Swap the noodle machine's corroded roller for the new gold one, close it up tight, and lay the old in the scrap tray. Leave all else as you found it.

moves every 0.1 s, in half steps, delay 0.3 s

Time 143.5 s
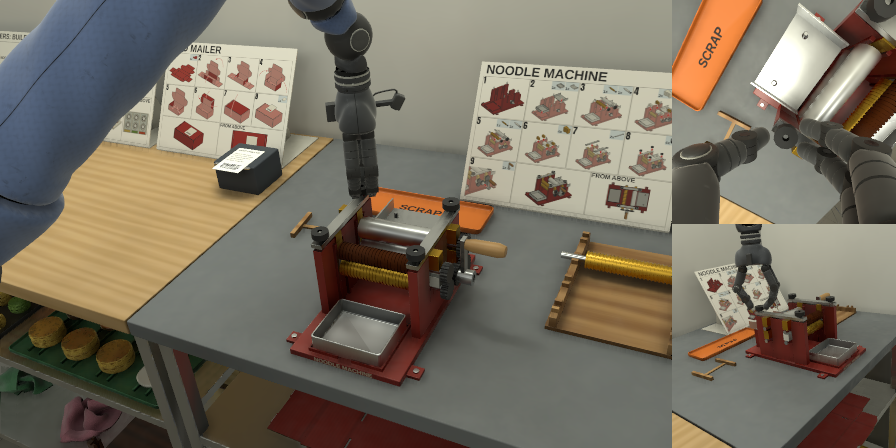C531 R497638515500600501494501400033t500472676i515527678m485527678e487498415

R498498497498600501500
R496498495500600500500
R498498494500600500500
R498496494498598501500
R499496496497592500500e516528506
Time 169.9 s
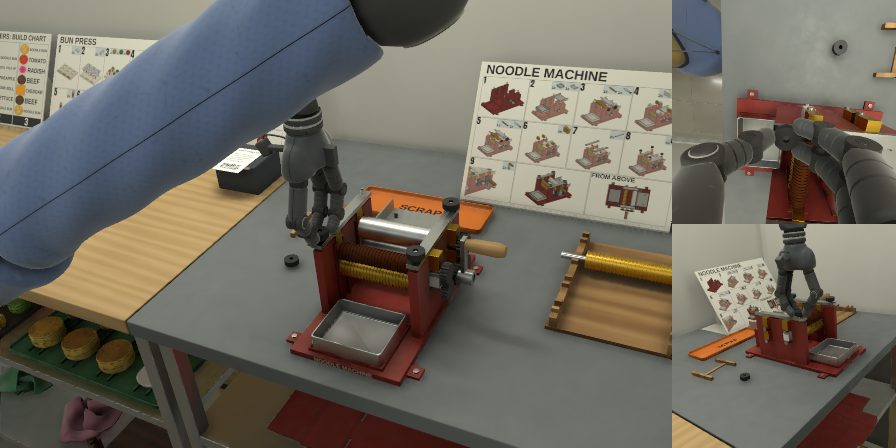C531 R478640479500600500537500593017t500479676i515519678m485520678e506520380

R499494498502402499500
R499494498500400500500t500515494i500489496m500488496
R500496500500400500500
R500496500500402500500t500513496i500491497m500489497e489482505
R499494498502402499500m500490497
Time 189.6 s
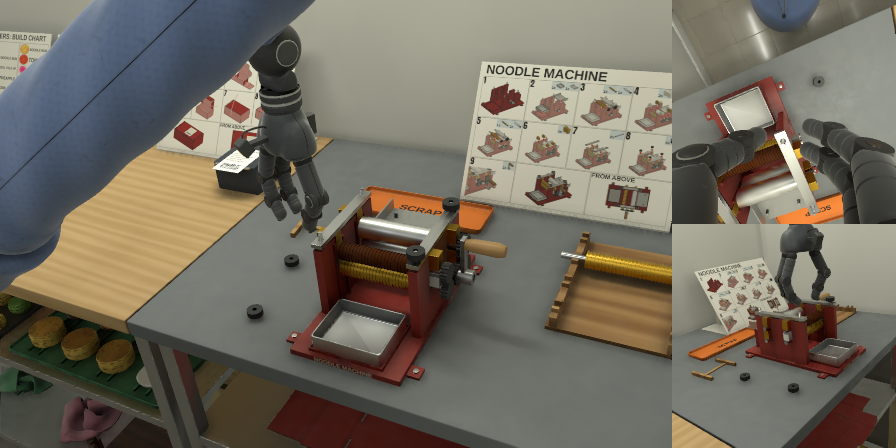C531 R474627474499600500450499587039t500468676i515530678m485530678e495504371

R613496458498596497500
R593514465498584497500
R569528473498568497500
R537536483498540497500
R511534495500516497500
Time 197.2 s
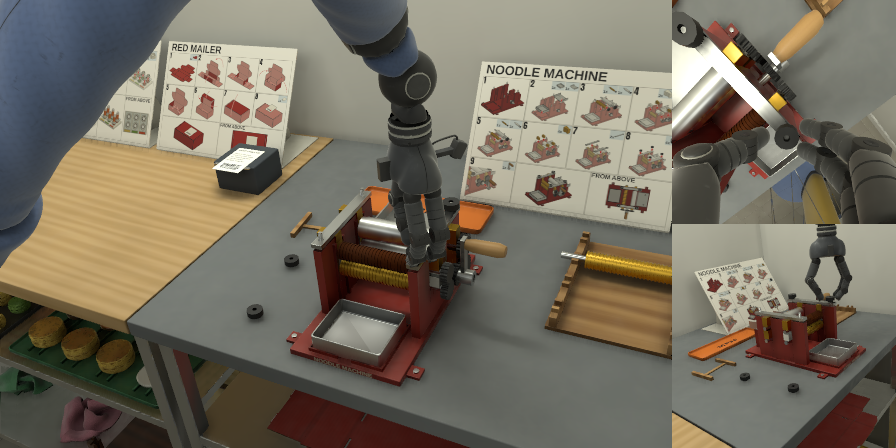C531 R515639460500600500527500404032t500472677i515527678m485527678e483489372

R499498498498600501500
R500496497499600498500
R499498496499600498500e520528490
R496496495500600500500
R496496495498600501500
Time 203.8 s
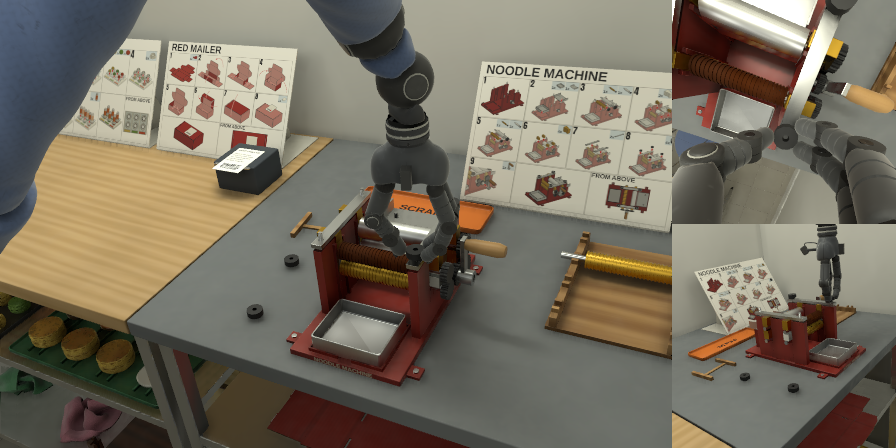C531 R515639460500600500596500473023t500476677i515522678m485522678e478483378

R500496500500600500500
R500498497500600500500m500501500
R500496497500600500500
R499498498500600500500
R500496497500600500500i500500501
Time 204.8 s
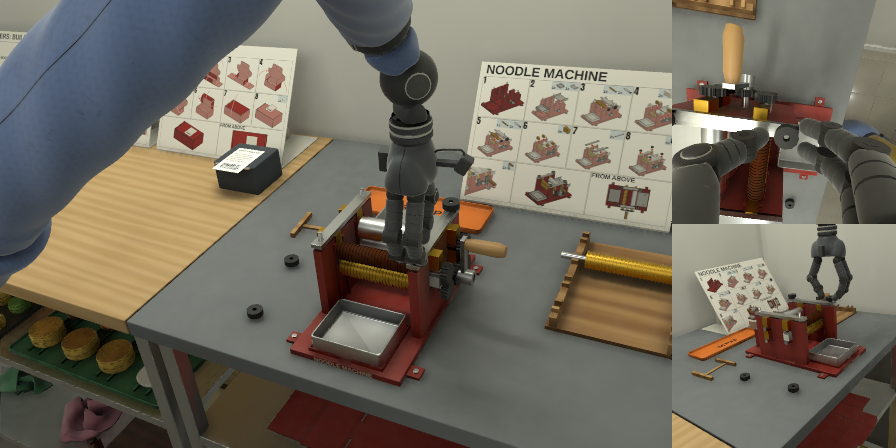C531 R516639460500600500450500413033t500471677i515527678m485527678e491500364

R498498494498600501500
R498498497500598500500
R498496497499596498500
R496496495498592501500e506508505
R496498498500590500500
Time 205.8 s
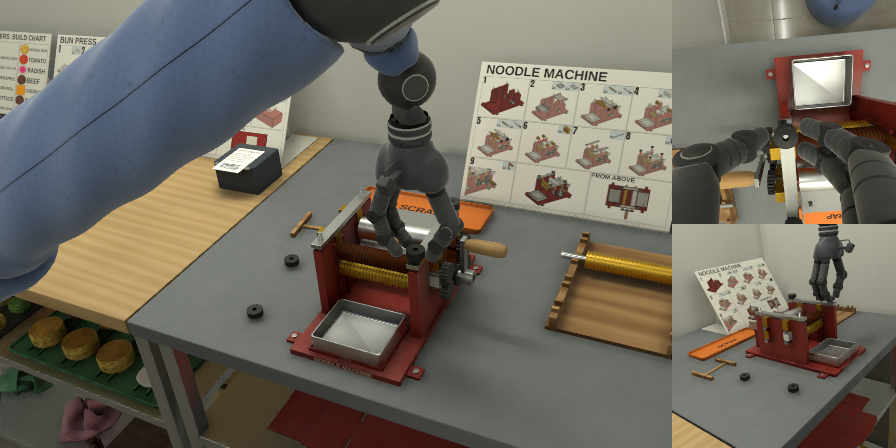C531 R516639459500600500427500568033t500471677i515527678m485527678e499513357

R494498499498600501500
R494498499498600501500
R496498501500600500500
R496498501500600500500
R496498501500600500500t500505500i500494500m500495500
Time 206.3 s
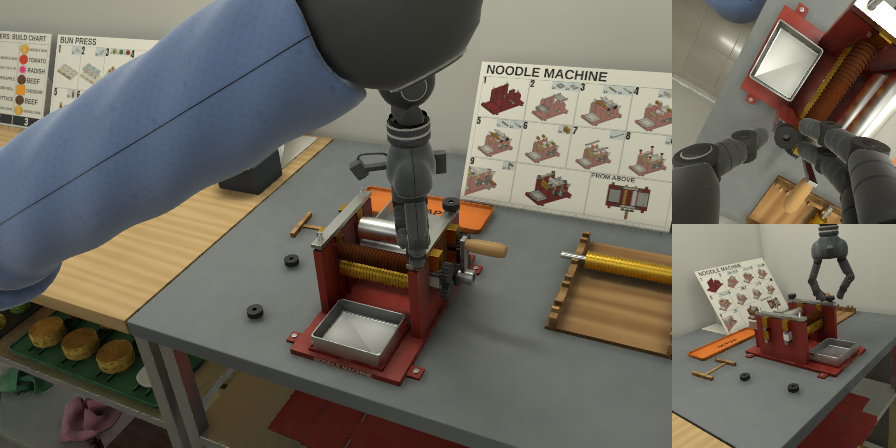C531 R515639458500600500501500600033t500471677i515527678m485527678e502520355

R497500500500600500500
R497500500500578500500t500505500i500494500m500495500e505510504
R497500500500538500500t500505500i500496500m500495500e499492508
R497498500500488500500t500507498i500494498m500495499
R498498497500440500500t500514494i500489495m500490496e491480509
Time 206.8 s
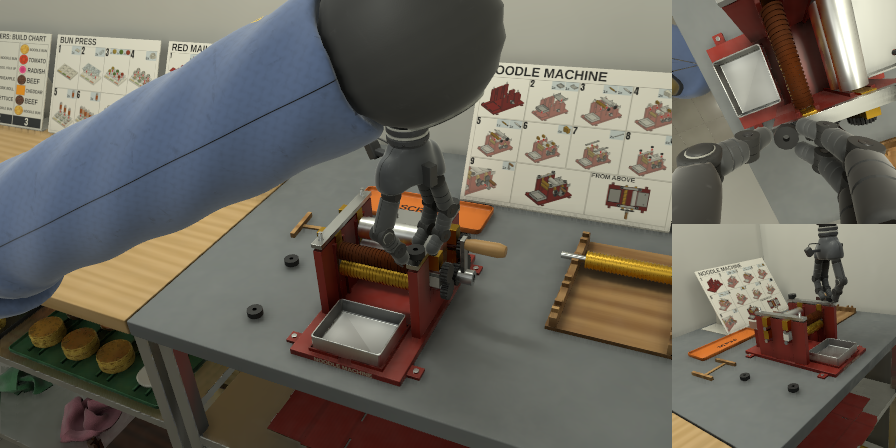C531 R515639459500600500585500553025t500475677i515522679m485523678e505526354

R499498496500412500500t500512495i500490496m500492497
R499496496502402499500t500511496i500490497m500491497
R499494496502402499500t500514495i500488497m500489497
R500496497500402500500t500517494i500486496m500487496
R500496497500400500500t500515494i500487496m500488496
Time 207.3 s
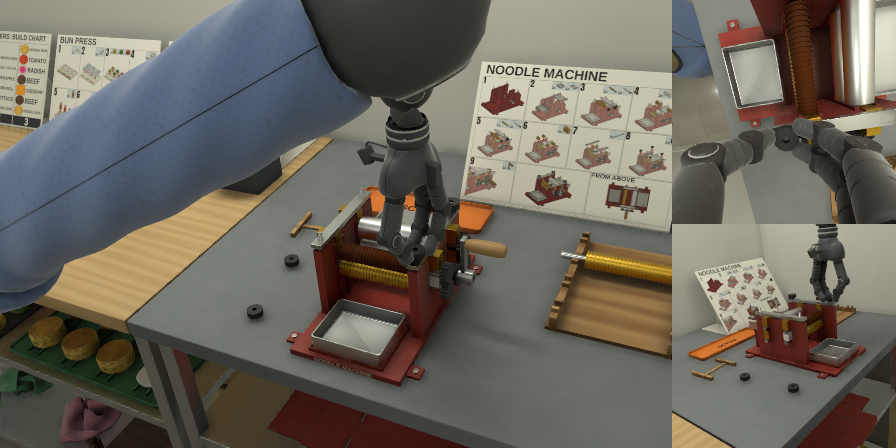C531 R515640459500600499560501580017t500479676i515518677m485520677e503522355

R500496497500400500500t500514495i500489496m500489496
R500496497500402500500t500512496i500491497m500492497
R500496497502402499500t500510496i500492497m500493497
R500496497502400499500t500509497i500493498m500494498
R500496500500400500500t500508497i500494498m500494498
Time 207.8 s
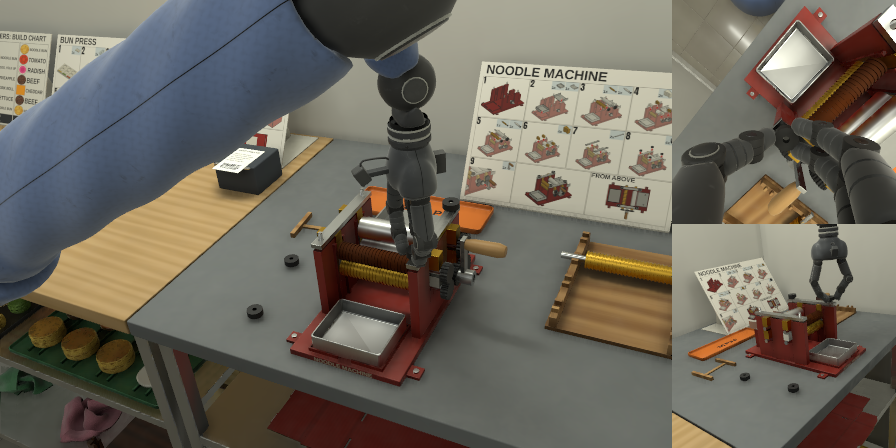C531 R515640459500600500474500596016t500479676i515518678m485519677e500515357

R500496500499402498500
R500496500502402499500
R498496501502402499500
R499496498502402499500e486472522
R498496501500402500500
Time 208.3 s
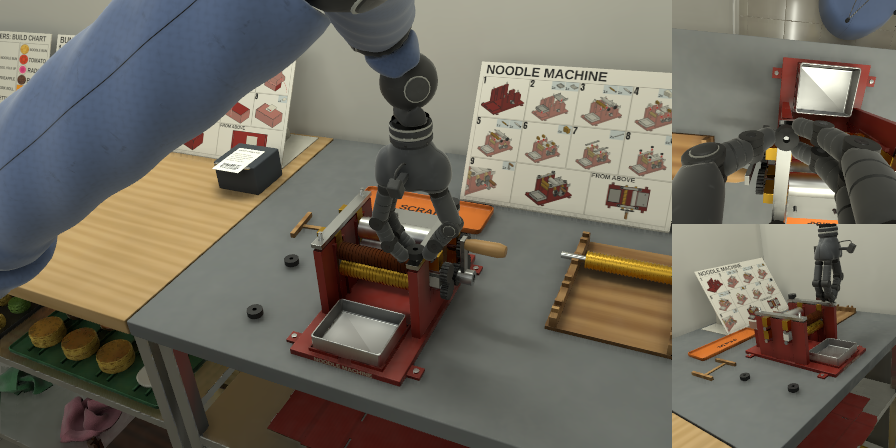C531 R516640459500600499411500547017t500479676i515519678m485520678e496508360

R498496501500402500500
R497496500502400499500
R497496500502400499500
R497496500502398499500
R496496501502398499500
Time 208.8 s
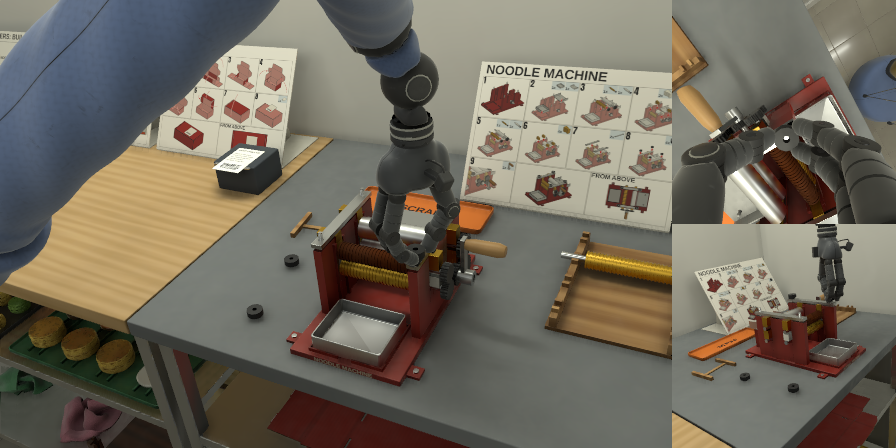C531 R516640459500600499413499451017t500479676i515519678m485520678e492500365

R494496499502396499500
R496496498500396500500
R496496498500398500500
R496496498502398499500
R496496498502396499500
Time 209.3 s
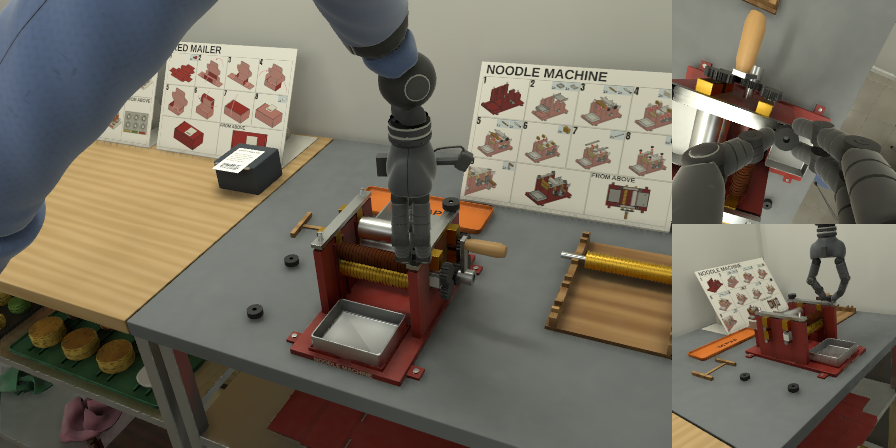C531 R515640460500600500489500401017t500479676i515518678m485520678e486492370

R495496496500396500500e477476534
R495496496500396500500
R495496496500396500500
R496496495501398502500
R498496497501424502500
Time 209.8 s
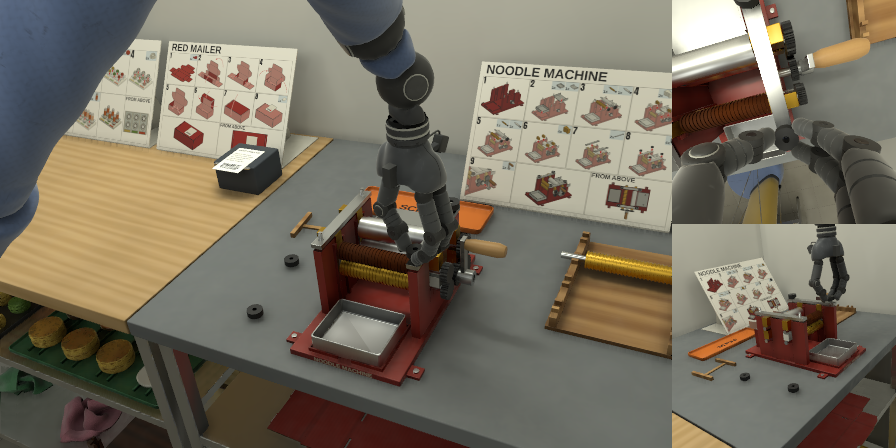C531 R515640460500600499574499433017t500479676i515519678m485520678e479484378

R498496497502464499500
hold
Rt500505498i500495498m500496499
hold
Rt500503499i500498499m500498499
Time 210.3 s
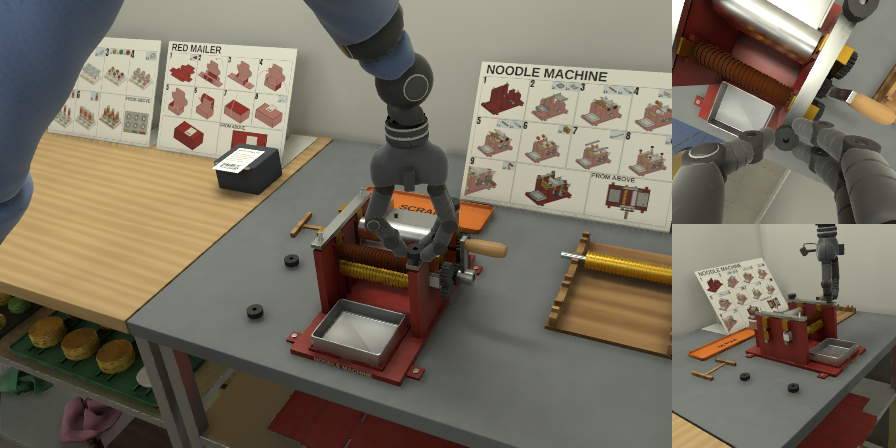C531 R515640460500600500600500490017t500479676i515518678m485520678e474479383

R499494498t500501500i500501500m500500499e515514494
R499492498500512500500t500499500i500502500m500502500e533530471
R499492498500530500500t500497500i500503500m500503500e553552450
R499494498500554500500t500496500i500504500m500504500e554556451
R499494498500578500500t500495500i500507500m500505500
R498496501498592501500i500506500
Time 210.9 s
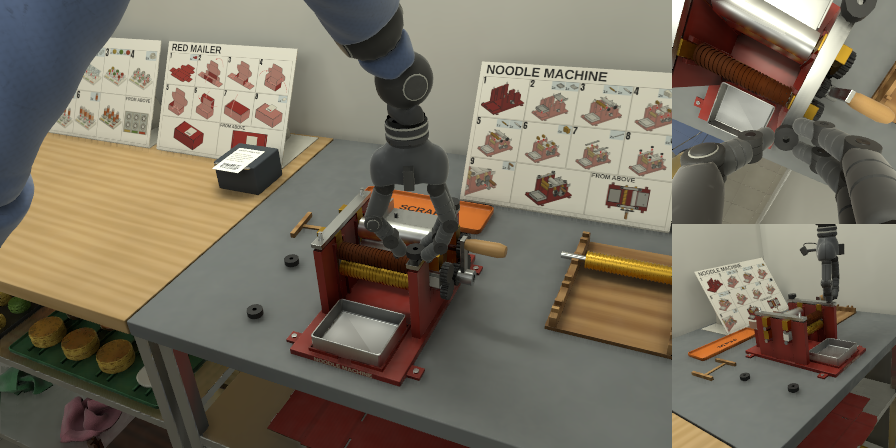C531 R515639460500600500599500487020t500478677i515520678m485521678e476481380

R498496501498596501500i500504500
R500498500500596500500i500501500
R500496500500596500500
R499498498500596500500
R500498497500596500500
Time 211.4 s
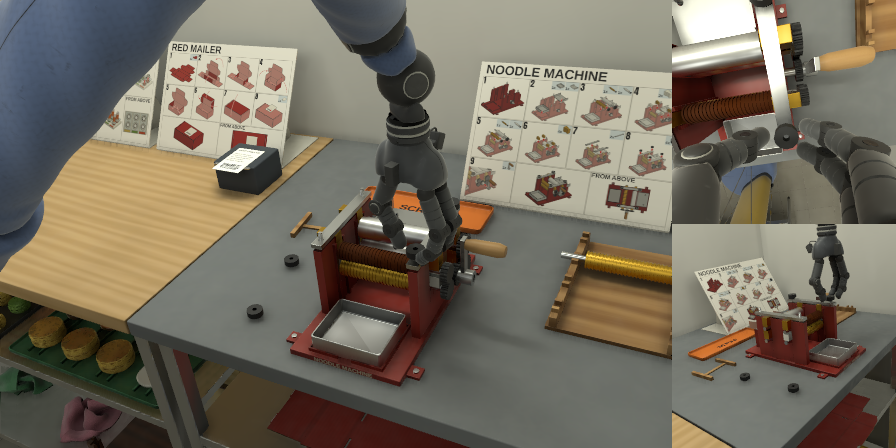C531 R515639460500600500568500426032t500472677i515527678m485527678e485492370

R499498496500596500500
R499496496500596500500
R499496498500596500500
R498498497498594501500
R499500496498596501500
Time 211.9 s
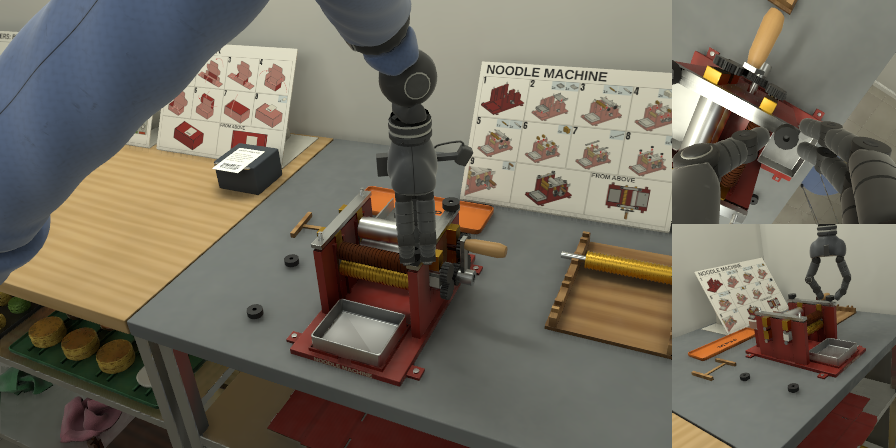C531 R516639460500600500485500401033t500472677i515527678m485527678e491500364

R499498496500596500500t500501500i500499500
R498498497500596500500t500505500i500495500m500496500
R498498497498594501500
R498500497498570501500t500505500i500495500m500496500
R498500497500532500500t500504500i500495500m500496500
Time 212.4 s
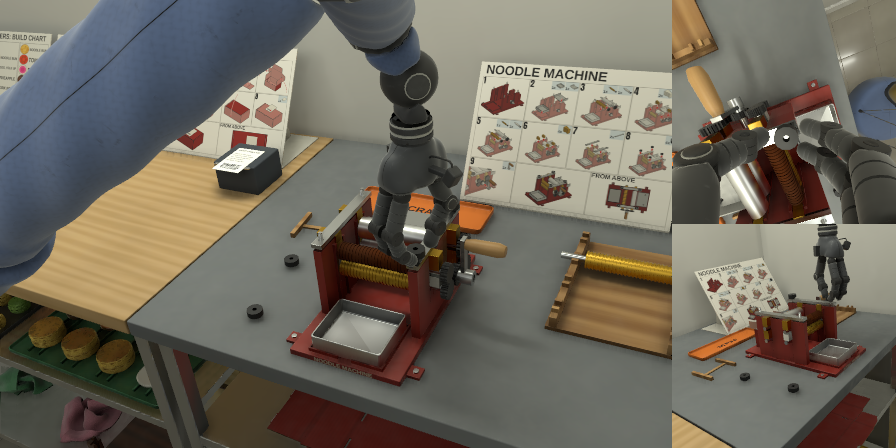C531 R516639459500600501414500449033t500472677i515527678m485527678e496507360

R497500500499482498500t500503500m500496500
R497498500499434498500t500506498i500495498m500496499
R498498501500406500500t500515494i500489496m500490497
R497496500500400500500t500521491i500485494m500486495
R497496500502398499500t500517493i500488496m500488496
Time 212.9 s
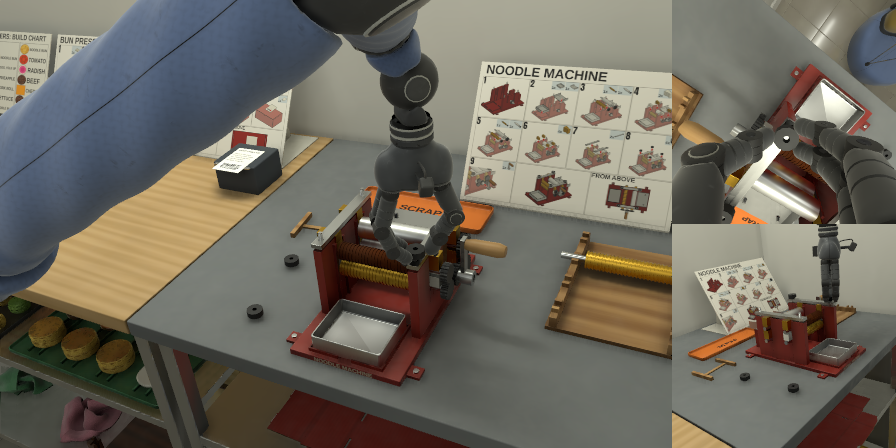C531 R516639459500600500401500489020t500478677i515520678m485522678e498511359

R497496500502398499500
R496494498502398499500t500514494i500489496m500489496
R494496499500398500500t500513495i500490497m500490497
R496496498500398500500i500491497m500491497
R496496498502398499500t500512495
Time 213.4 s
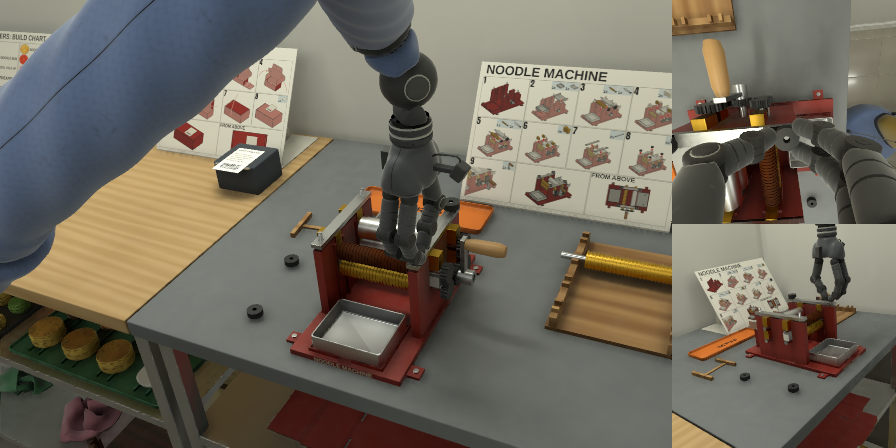C531 R516639460500600500447500415016t500480676i515518677m485520677e494504363

R495496496502398499500m500492497
R495496496502398499500t500512496i500492497
R496496498500398500500
R498494497500398500500
R496496495500398500500
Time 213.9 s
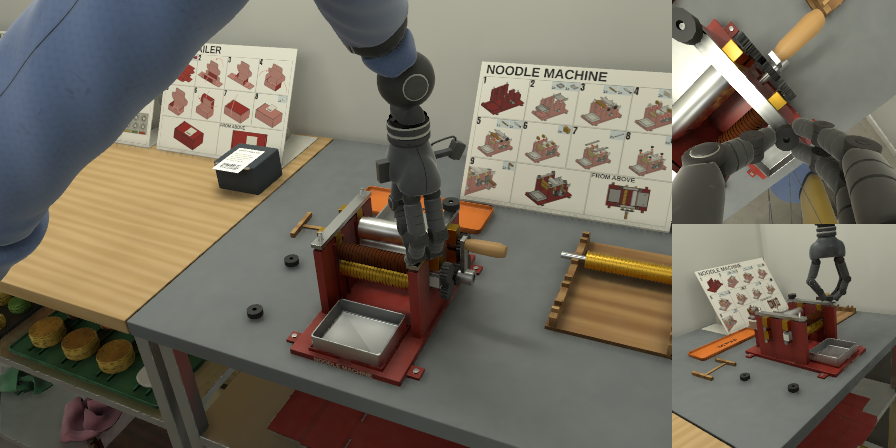C531 R515639460500600500537500407017t500480676i515519678m485520677e488495368

R496496495503400500500
R498490497503424500500
R498480497500464500500t500510496m500492498
R498476497i500493498
R497478500t500508497i500494498m500494498
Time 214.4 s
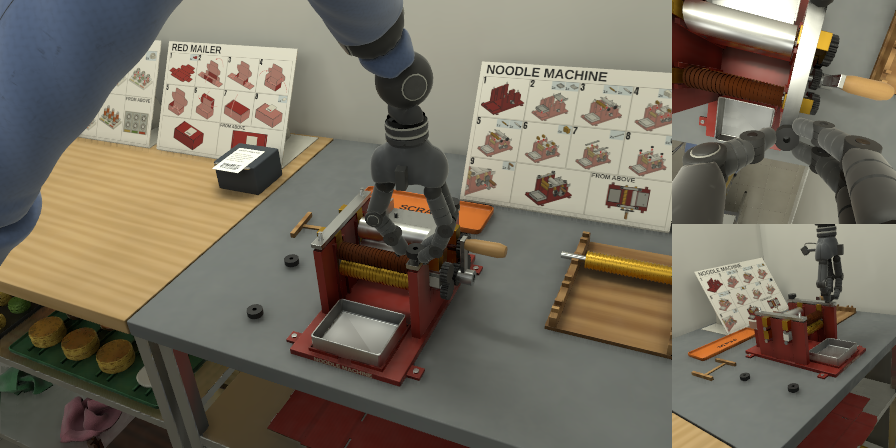C531 R515639460500600500597500475017t500480676i515519678m485520677e482487374

R499484498t500506498i500495499m500495499
hold
hold
R498494497500504500500t500506498i500495498m500495498
R503486490500518500500t500505498i500496498
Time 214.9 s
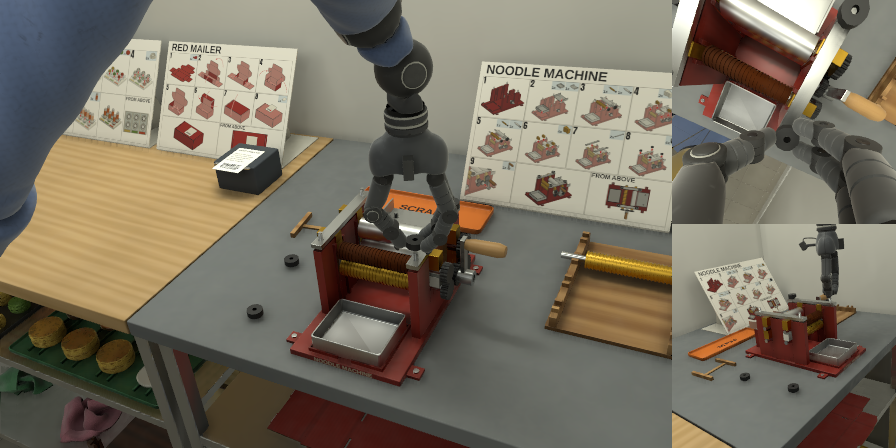C531 R514635460500600499600500490017t500480676i515519678m485521678e479484374

R507480483502536499500e519522464
R513490471502552499500i500496499e535544445
R518506460500560500500t500508497i500494498m500494498e537546452
R521516458498564501500t500511496i500492497m500492497
R525526455498576501500t500512496i500491497m500491497
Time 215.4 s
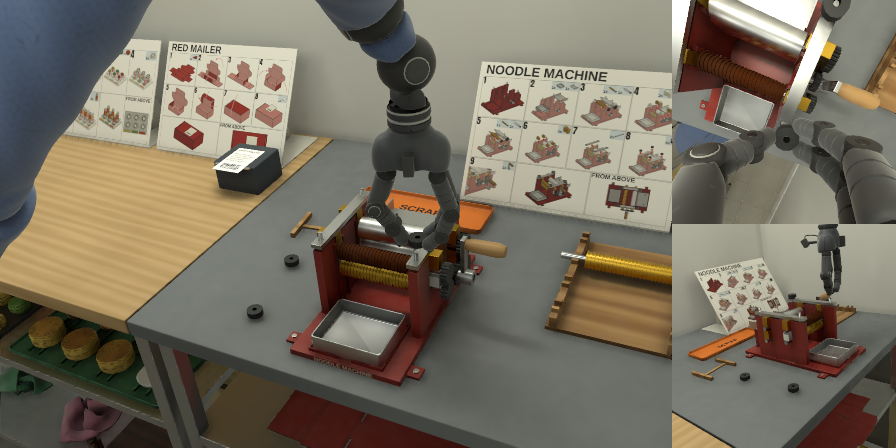C531 R516633458500600500597500477018t500480676i515519678m485521678e479485370

R524538451500588500500
R526546447500596500500m500491497
R525548450500598500500
R523554454499598498500
R521556458499596498500
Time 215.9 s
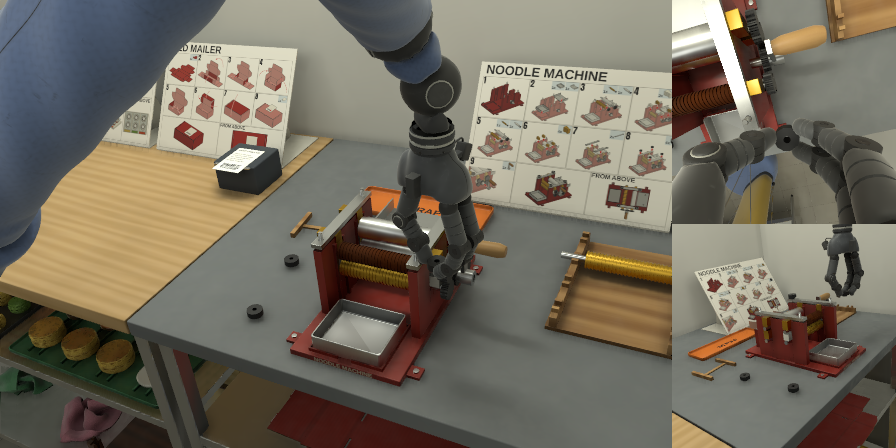C531 R522639447499600500563501422017t500480676i515519677m485521677e486495357

R518560463499598498500t500510497i500492498m500492498
R517562468500598500500
R515566472500598500500t500509497i500493498
R512566476499594498500t500508497m500493498
R507560483499586498500t500506497i500495498m500494498e527546507
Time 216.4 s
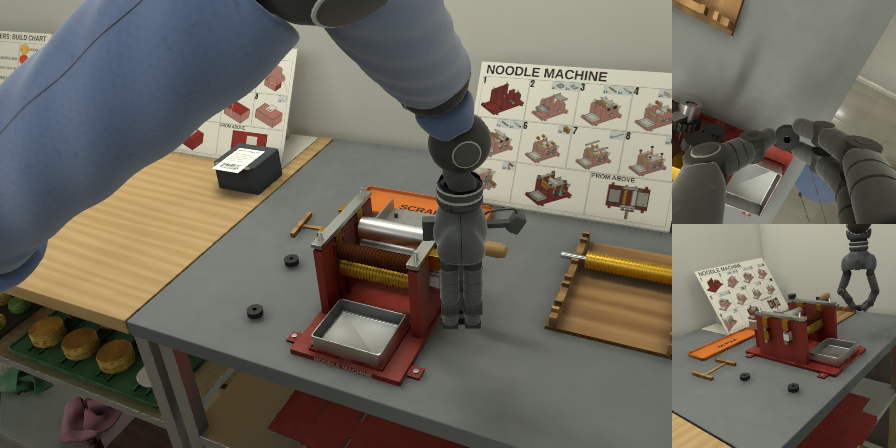C531 R529654435500600500477500403017t500480676i515519678m485521677e493508348

R502554489500574500500t500505498i500496499m500495499
R498544494500556500500t500505498
R499536498499536498500t500506498m500495498
R499530498499518498500t500507498m500494498
R497524500t500505498m500496498
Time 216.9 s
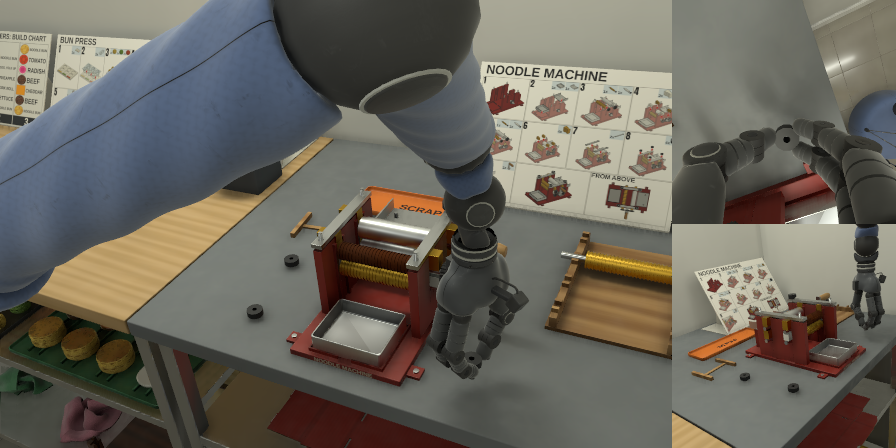C531 R532670430500600500417500445017t500480676i515519678m485521678e500521346

R497514500t500502500i500499500m500499500
Rt500499500i500501500m500501500
Rt500498500i500502500m500502500
Rt500497500i500504500m500504500
Rt500496500i500505500m500505500
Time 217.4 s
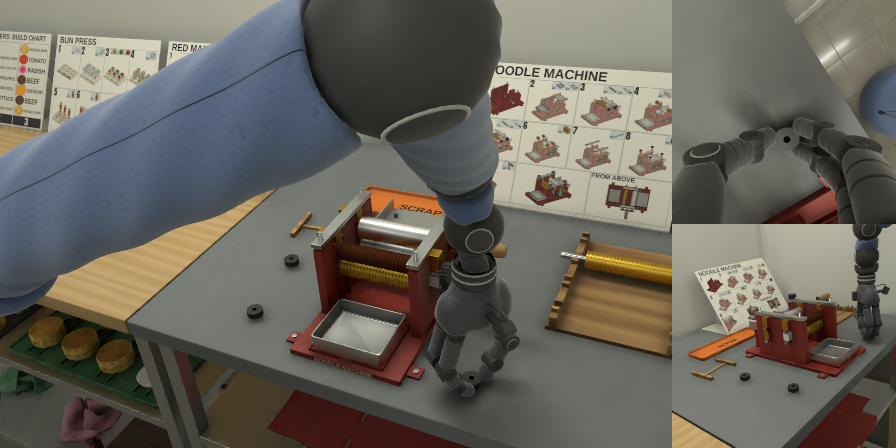C531 R532680430500600500406500466018t500480676i515519678m485521678e503526347

Rt500494500i500507500m500506500
Rt500495500i500505500m500503500
hold
hold
hold
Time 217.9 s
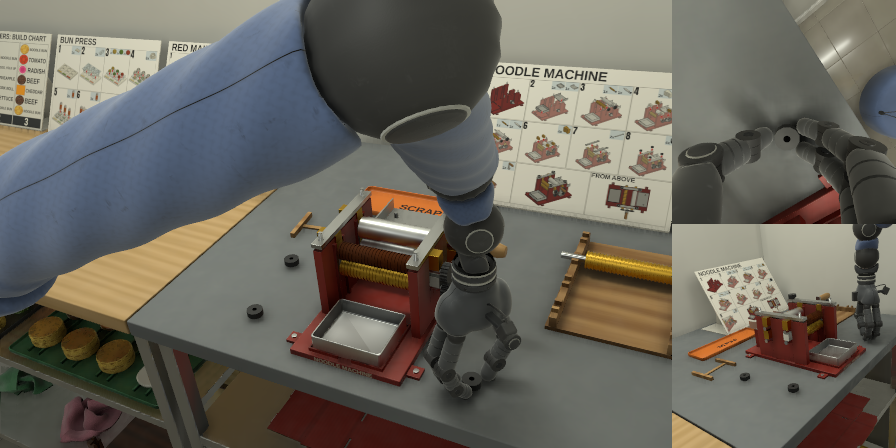C531 R532680430500600500406500465029t500475677i515525678m485527678e503526347

hold
R497472500
R498444501500508500500t500497500i500502500m500503500
R499416506500540500500
R497400512500572500500t500497500
R497390527501590502500
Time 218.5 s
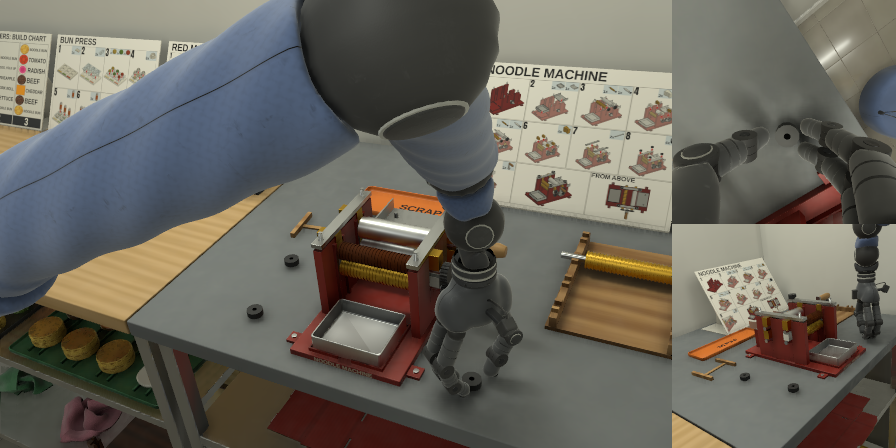C531 R532676430500600500406500466034t500471677i515528678m485528678e502525347

R500390542501596502500e499504496
R502398558500598503500e512512516
R501406570500598503500e521516536
R499416582498598501500e528520553
R500422589498598501500
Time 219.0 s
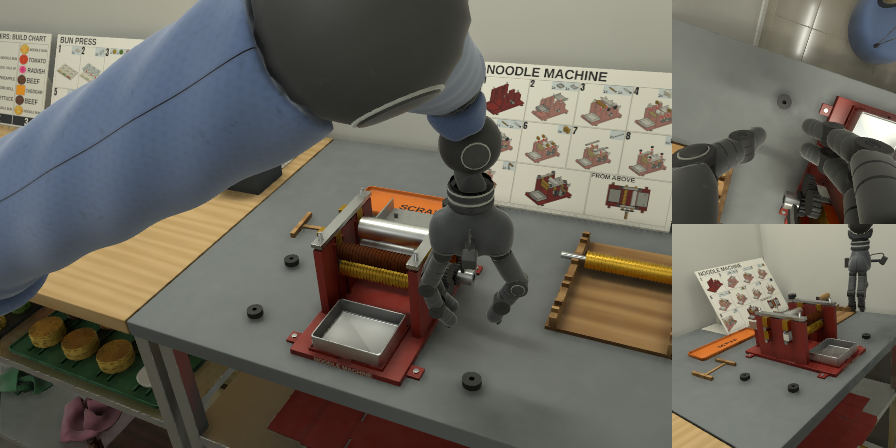C531 R532653435501600501404501526040t500468677i515530679m485531678e497519341

R497432596500598503500
R498440600498594501500
R498454593498584501500
R498466583500574500500
R499474577502570499500e518514576
